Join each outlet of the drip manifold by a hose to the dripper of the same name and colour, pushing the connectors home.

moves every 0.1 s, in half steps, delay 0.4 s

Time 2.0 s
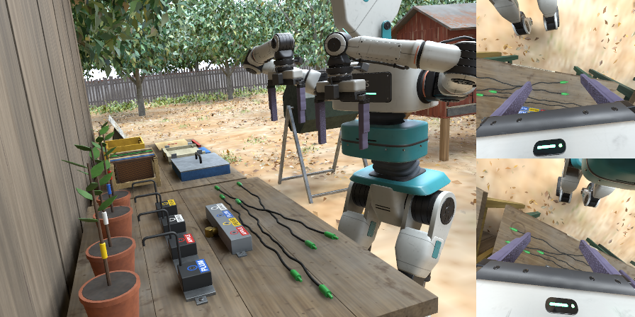C512 R539546590500600500560500420128e518491661 L566555511500600500560500420128e629505473

hold
B505500495
B518500482
B533499467
B545498455
R496502500 L496502500 B551498450
B549498452
B539498461
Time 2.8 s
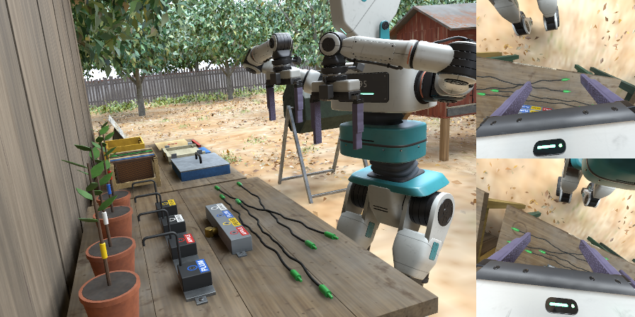C512 R535546590499600500557500418128e516491661 L559554510499600500557500418128e623505472

B524499475
hold
hold
hold
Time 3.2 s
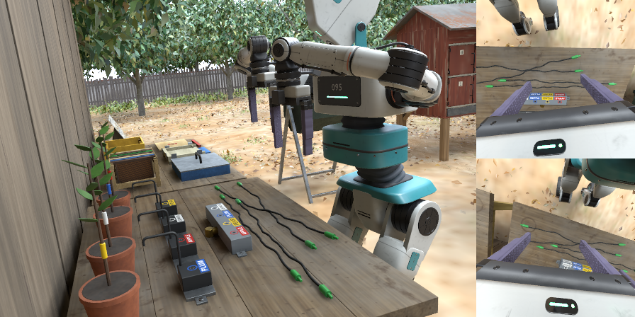C512 R516546593500600500544500410128e509491666 L529555510500600500544500410128e588505463

hold
hold
hold
hold
